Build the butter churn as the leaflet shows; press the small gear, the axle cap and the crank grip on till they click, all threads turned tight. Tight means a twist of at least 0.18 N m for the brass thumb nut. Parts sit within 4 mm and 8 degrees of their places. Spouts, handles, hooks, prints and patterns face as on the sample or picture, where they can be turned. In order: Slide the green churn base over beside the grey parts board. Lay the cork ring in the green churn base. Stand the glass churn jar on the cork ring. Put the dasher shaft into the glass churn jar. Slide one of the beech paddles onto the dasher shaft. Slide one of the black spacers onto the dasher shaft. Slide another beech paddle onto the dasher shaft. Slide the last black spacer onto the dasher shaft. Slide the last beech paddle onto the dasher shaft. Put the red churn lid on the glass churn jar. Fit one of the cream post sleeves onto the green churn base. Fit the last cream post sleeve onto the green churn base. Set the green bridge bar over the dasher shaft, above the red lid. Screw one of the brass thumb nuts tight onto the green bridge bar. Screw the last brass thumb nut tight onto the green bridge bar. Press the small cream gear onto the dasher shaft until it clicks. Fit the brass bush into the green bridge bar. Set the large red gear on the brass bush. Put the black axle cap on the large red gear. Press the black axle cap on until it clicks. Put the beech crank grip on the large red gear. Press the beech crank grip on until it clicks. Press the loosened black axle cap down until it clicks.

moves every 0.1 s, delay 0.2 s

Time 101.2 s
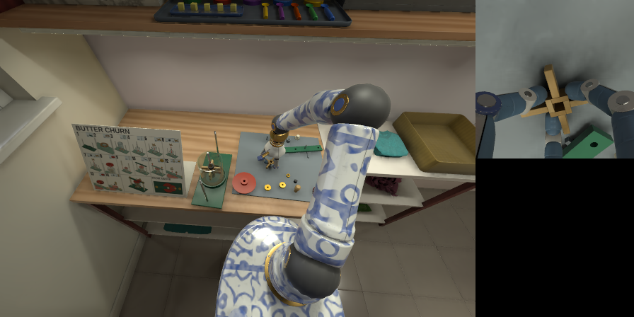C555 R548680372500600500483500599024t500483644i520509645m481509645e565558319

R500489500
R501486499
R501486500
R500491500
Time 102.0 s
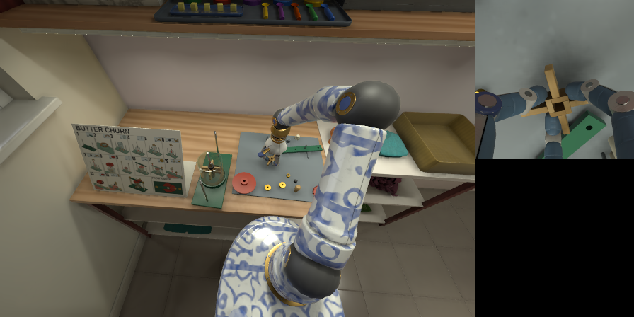C555 R548674372500600500483500599024t500483645i520510645m481509645e565554315

R482484495500498500500
R472476493500496500500
R465470492499493500500
R462468491499490501500
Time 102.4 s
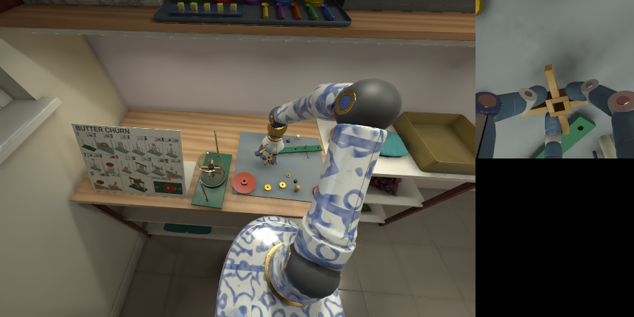C555 R541667370500600501480499598024t500483645i520510645m481509645e561550312

R462468491500489501500
R462468491500489501500
R462467491499487501500
R462468491499484501500
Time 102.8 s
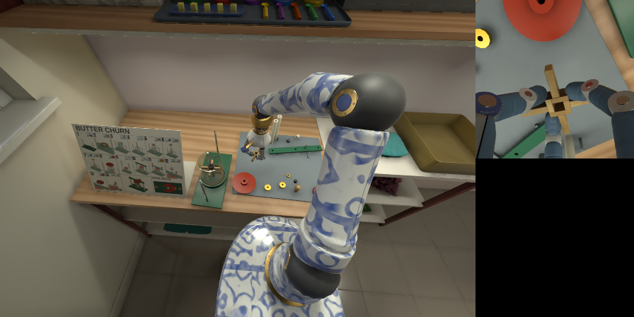C555 R521651366499600500462499593024t500483645i520510645m481509645e555544306

R462469492499482501500
R460470492499484501500e492499498
R459473491499487501500i487495495m514496495
R457477490499491501500
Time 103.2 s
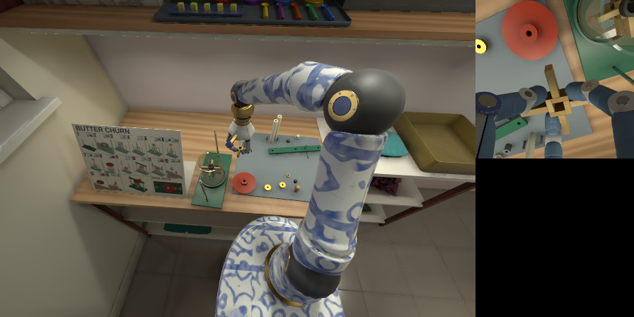C555 R503637362498600499441500580024t500483645i520510645m481509645e550542303

R457481489500494501500
R464489491500497500500
R473495493
R486499496
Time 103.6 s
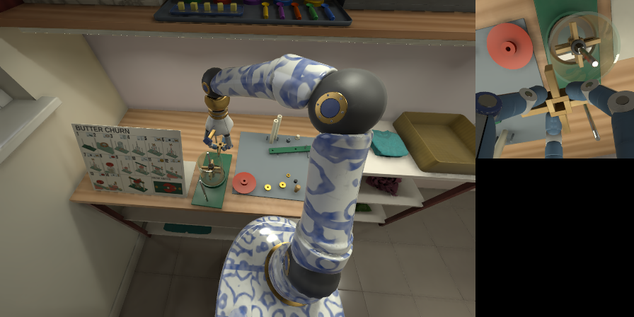C555 R488630358498600499434500575024t500483644i520510646m481509646e544543304

R496500499500500501500
hold
hold
R495502496
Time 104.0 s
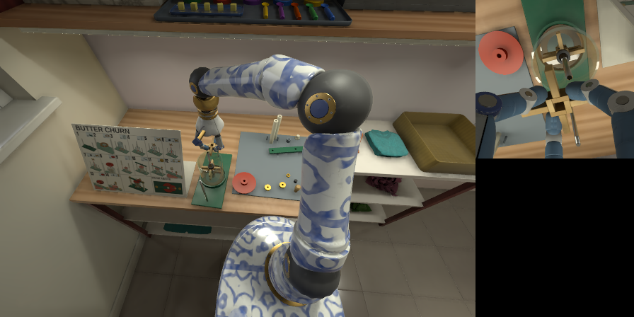C555 R484630357497600498434500575024t500483644i520510646m481509646e542543304

R489504491
R489505491500501500500
R493505494
R497505497
